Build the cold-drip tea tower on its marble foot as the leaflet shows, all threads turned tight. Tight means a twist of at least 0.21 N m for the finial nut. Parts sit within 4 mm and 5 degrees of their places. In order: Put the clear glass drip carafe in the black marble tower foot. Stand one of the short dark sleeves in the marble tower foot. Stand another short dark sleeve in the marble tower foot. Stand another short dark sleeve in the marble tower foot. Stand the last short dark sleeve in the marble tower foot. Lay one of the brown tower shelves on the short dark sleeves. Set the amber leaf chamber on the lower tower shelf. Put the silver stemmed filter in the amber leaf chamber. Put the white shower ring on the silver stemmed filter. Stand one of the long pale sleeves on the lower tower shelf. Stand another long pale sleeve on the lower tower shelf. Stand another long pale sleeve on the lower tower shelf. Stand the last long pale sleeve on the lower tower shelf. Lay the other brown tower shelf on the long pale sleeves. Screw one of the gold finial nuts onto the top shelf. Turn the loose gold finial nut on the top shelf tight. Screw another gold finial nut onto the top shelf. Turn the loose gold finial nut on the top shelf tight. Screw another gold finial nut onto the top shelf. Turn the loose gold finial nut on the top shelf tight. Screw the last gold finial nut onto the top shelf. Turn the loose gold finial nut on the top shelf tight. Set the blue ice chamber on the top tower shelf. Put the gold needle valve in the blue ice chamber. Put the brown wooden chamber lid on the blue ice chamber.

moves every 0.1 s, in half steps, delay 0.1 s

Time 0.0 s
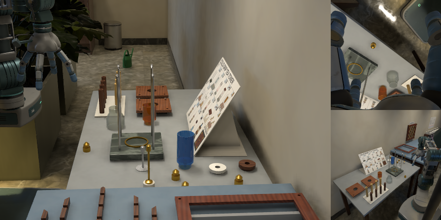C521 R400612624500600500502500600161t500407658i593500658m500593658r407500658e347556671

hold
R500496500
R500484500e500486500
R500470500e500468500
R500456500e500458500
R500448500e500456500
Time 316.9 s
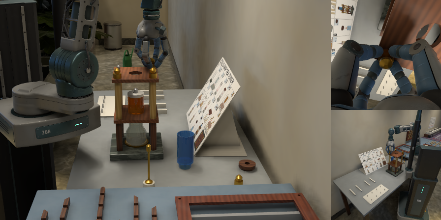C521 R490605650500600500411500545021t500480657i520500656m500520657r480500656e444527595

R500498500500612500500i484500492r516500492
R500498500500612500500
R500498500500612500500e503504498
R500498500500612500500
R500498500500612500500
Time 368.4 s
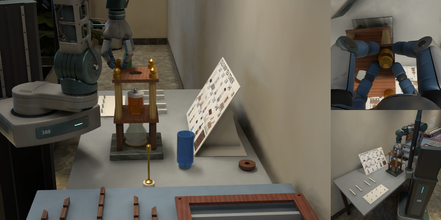C521 R460605647500600501563500577038t500471657i529500657m500528657r471500657e433525582

R500500500499392498500
R500500500499392498500
R498500501500392500500
R500500500500390500500
R500500500500390500500
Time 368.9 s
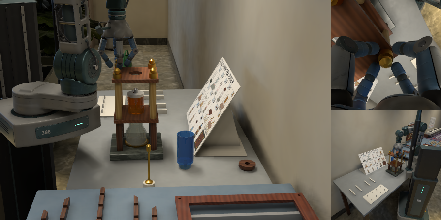C521 R460605647500600500459500591038t500471657i529500657m500528657r471500657e433525582

R500500500500392500500
R499500498500392500500
R499500498500392500500
R500498500500392500500
R500500500500390500500
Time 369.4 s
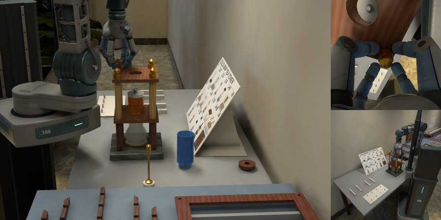C521 R460605647499600500401499515038t500471657i529500657m500528657r471500657e433525582

R500500500502390499500
R499500498502392499500
R497498499500392500500
R498500501500398500500
R501500502500436500500
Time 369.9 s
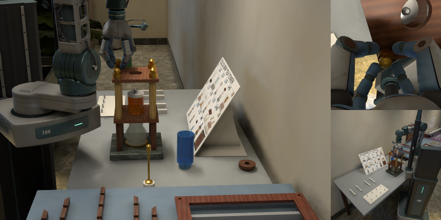C521 R459605647499600500427499431038t500471657i529500657m500528657r471500657e433525582

R502500499502476499500
hold
hold
R500500500500506500500t500505500i495500500m500496500r505500500
R500500500500508500500t500510500i490500500r510500500
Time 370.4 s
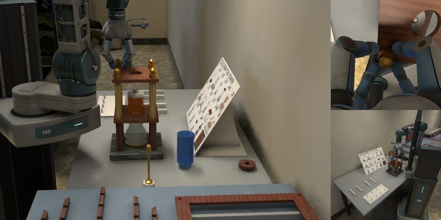C521 R460605647500600500442500419038t500471657i529500657m500528657r471500657e433525582

R500500500500508500500i495500500
R498500501500516500500t500504500i495500500m500496500r504500500
R500500500498550501500t500499500i497500500m500496500r499500500
R499500498498588501500t500498500i499500500m500496500r499500500
R499500498500608500500t500502499i497500498m500498499r504500498
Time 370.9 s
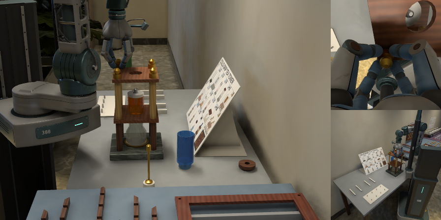C521 R460605647500600500421500438025t500478657i521500658m500522657r478500658e433525582

R498500501499610498500t500508497i490500495m500491496r512500495
R500500500500610500500t500513494i482500491m500485492r519500491
R500500500500610500500t500514494i480500490m500482491r520500490
R500498500500612500500
R500498500500612500500t500512494
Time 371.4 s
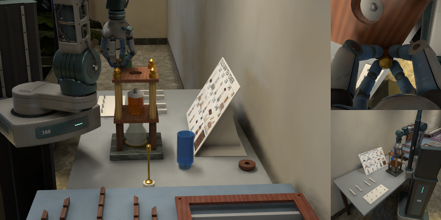C521 R460605647500600500406500535021t500480657i520500657m500520656r480500657e433525582

R500498500500612500500
R500498500500610500500
R500498500500610500500
R500498500500612500500
R500498500500612500500
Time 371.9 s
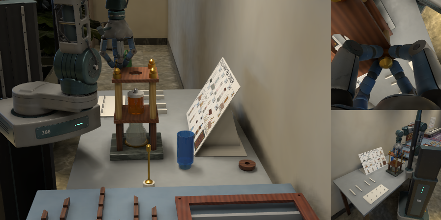C521 R459605647500600500481500598021t500480657i520500657m500521656r480500657e433525582

R500498500500610500500
R500498500500610500500
R500498500501612502500
R500498500501612502500
R500498500500610500500
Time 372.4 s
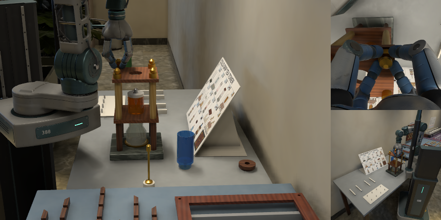C521 R459605647500600500575500567021t500480657i520500657m500520656r480500657e433525582

R500498500500610500500
R500498500500612500500
R500498500500612500500
R500498500500610500500
R500498500500610500500
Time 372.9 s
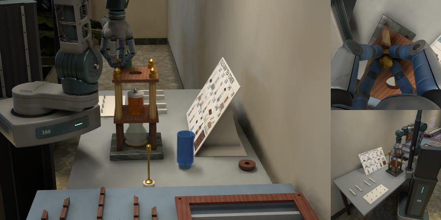C521 R459605648500600500596500471021t500480657i520500657m500520656r480500657e433525582

R500498500500612500500
R500498500500612500500
R499498498499610498500
R499498498499610498500
R500498500500604500500
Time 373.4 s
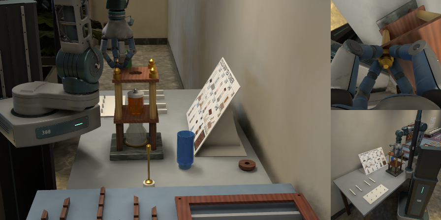C521 R460605648500600500525500403021t500480657i520500657m500520656r480500657e433525582

R499498498500566500500
R499498498500524500500
Rt500510495i485500492m501486493r516500492
Rt500509496i487500494m501488494r514500493
Rt500507497i489500495m501490496r512500495
R500498500500498500500t500503499i496500499m500497499r504500499
R500498500500494500500t500499500i501500500m500501500r499500500
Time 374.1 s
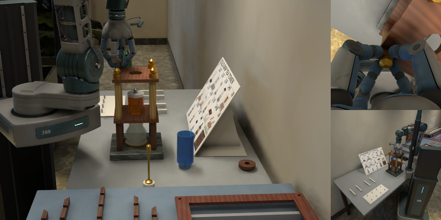C521 R460605647500600500486500401022t500480657i520500657m500521657r479500657e433526582

R499498498500482500500t500497500i503500500m500503500r497500500
R499498498500464500500t500495499i505500499m500505499r495500499
R500498500500434500500t500493500i507500500m500507500r493500500
R500498500500410500500m500505500r495500500
R500500500500398500500m500503501
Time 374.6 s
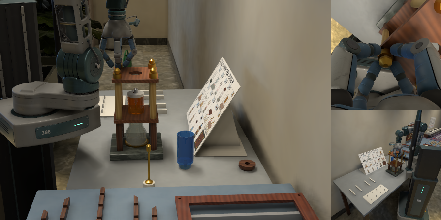C521 R460605647500600500514500401032t500475656i525500657m500526656r475500657e433526582

R500500500500394500500
R500500500500394500500
R500500500500394500500
R500500500500394500500
R500500500500394500500
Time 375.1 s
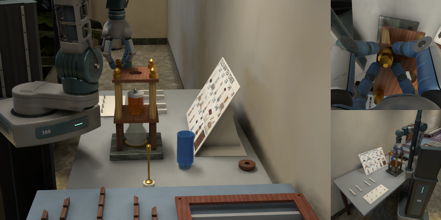C521 R460605647500600500589500455039t500471657i529500657m500529657r472500657e433525582

R500500500500396500500
R500500500500396500500
R500500500500394500500
R498500501500394500500
R498500501500394500500
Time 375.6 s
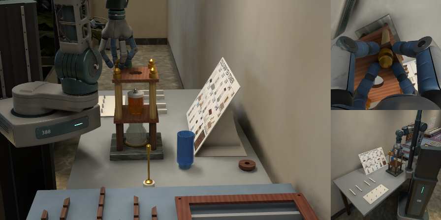C521 R460605647500600500587500549039t500471657i529500658m500529657r472500657e433525582

R500500500500394500500
R500500500498396501500
R499500498500396500500
R500498500500394500500
R499498498500394500500
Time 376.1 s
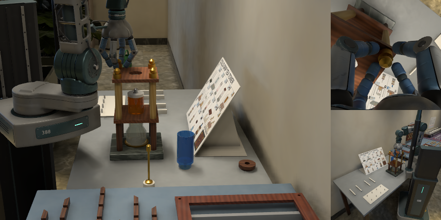C521 R460605648500600500508500600039t500471657i529500658m500529657r472500657e433525582

R500500500500394500500
R500500500500394500500
R500500500500396500500
R500500500500396500500
R500500500502394499500
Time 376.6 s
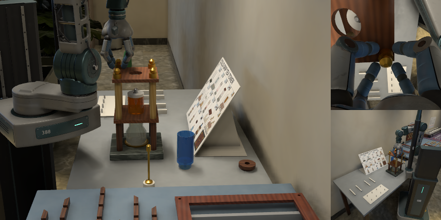C521 R460605647499600500422500562039t500471657i529500658m500529657r472500657e433525582

R499500498502394499500
R499500498499394498500
R500500500499394498500
R499500503500396500500
R500500500500402500500
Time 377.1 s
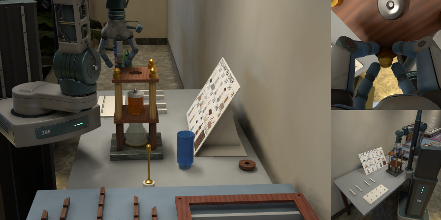C521 R460605647500600500405500470039t500471657i529500658m500529657r472500657e433525582

R499500498500438500500
hold
hold
R500500500500500500500
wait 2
R500498500500504500500t500505500i495500500m500495500r504500500
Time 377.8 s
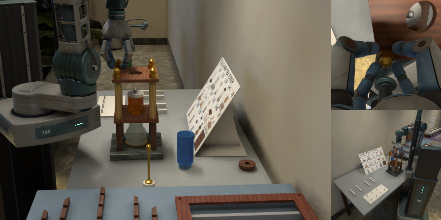C521 R459605647500600500429500430039t500471657i529500658m500529657r472500657e433525582

R500498500500506500500t500510500
R500500500500508500500t500504500i495500500m500495500r504500500
R500500500500516500500t500504500i495500500m500495500r505500500
R500500500500548500500t500499500i495500500m500495500
R500500500500584500500r505500500
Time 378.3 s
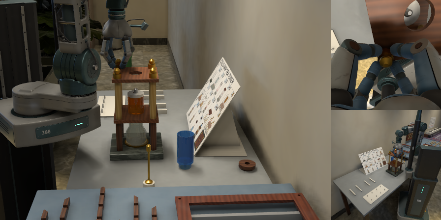C521 R459605647500600500424500435027t500478657i523500658m500523657r476500657e433525582

R500500500500602500500t500503499i495500498m500495498r504500498
R500500500500606500500t500510496i486500493m500486493r513500494
R500500500500608500500t500515492i478500487m500478487r521500488
R500500500500608500500t500515493i477500487m500477487r522500488
R500500500500606500500r521500488
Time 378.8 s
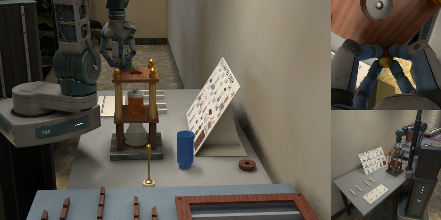C521 R460605647500600500402500518022t500480657i520500657m500520657r480500657e433525582

R500498500500606500500t500513493
R500498500500606500500
R500498500500606500500
R500498500500606500500
R500498500500606500500
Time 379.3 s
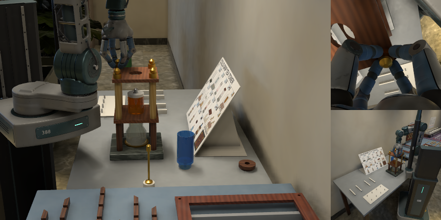C521 R460605647500600500470500595021t500480656i520500657m500520657r480500656e433525582

R500498500500608500500
R500498500500608500500
R500498500500606500500
R500498500500606500500
R500498500500606500500
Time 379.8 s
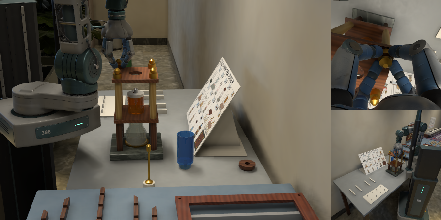C521 R460605647500600500555500583021t500480656i520500657m500520657r480500656e433525582

R500498500501606502500
R500498500501606502500
R500498500500606500500
R500498500500606500500
R500498500500606500500
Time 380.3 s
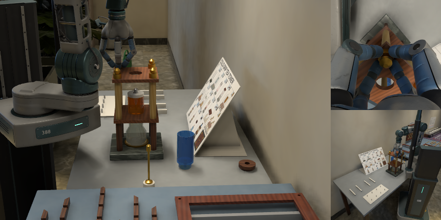C521 R460605647500600500600500501021t500480656i520500657m500520657r480500656e433525582

R500498500500606500500
R500498500500600500500
R500498500500564500500
R500498500500524500500t500512495i481501490m500481490r519501490
Rt500513494i479501488m500478488r521501489
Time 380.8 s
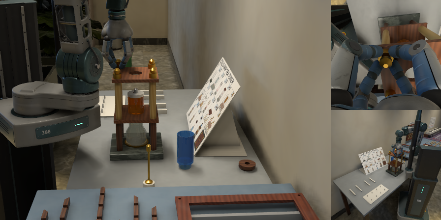C521 R460605647500600500566500424021t500480656i520500657m500520657r480500656e433525582

Ri478501488r521501488
Rt500510495i483501491m500483491r516501491
Rt500504499i494500498m500494498r506500498
R500496500t500499500i501500500m500501500r499500500
Rt500497500i503500500m500503500r497500500
Rt500495499i505500499m500505499r495500499
R499498498500502500500t500490500i510500500m500510500r491500500
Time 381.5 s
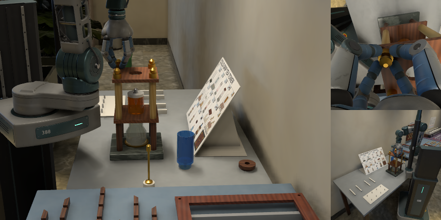C521 R460605647500600500565500424026t500478657i522500657m500522657r477500657e433525582

hold
Rt500495501
R500496500t500493500i508500500m500508500r492500500
R500476500t500483500i518500500m500518500r482500500
R500456500t500477500i523500500m500523500r477500500
